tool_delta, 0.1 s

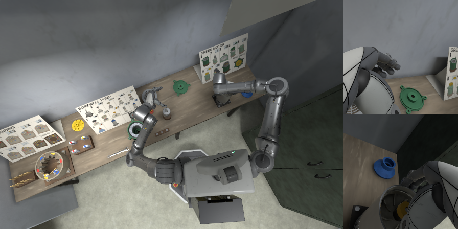R 402 1269 556, 0 100 1, 100 0 -3, 92, tips 9 -6 134, 26 101 136, 7 104 135, -11 100 131. L -70 1146 455, 73 64 24, 32 -1 -95, 104, tips 8 15 130, 25 -117 132, 7 -117 133, -12 -118 128. Base. Camera 1436, -1 96 28, 100 1 0

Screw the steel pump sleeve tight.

R499499500500499501485t499525503i497484501m500490500r500494501 L500500500t500500499i500500500r500501500 B500500500
